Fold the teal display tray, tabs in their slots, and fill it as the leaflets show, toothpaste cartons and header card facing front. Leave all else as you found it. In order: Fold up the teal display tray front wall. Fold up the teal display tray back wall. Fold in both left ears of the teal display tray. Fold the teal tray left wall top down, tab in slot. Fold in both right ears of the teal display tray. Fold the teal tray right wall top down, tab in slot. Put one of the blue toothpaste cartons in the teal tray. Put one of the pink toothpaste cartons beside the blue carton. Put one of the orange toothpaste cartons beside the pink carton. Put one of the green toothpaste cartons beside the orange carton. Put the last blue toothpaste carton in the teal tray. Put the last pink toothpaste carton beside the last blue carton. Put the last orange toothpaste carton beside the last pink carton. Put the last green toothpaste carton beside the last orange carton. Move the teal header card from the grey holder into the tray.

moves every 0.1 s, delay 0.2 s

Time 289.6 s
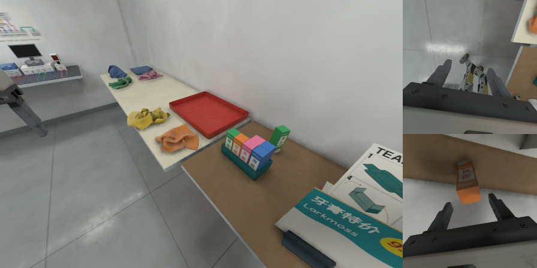C540 R695598296516594531411500545076e633534233 L406549303500600500587500550075e374524245 E500540

R500510501
R501505501
hold
R500500500
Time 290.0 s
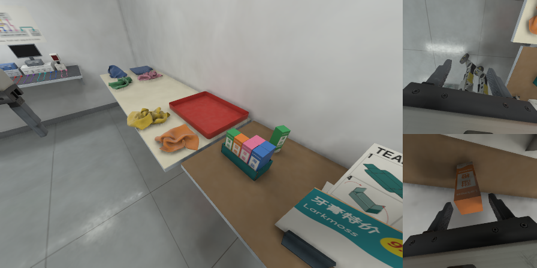C540 R695604297516594531411500546076e633534235 L406549303500600500587500550075e374524245 E500540

R500500499500500500466
hold
R500500500
hold
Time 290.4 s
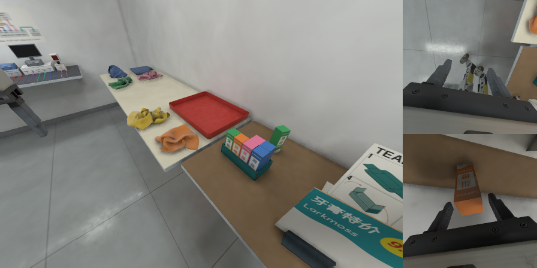C540 R695605297516594531411500546048e633534236 L406549303500600500587500550075e374524245 E500540

hold
hold
R497490503
R493479507500501500500
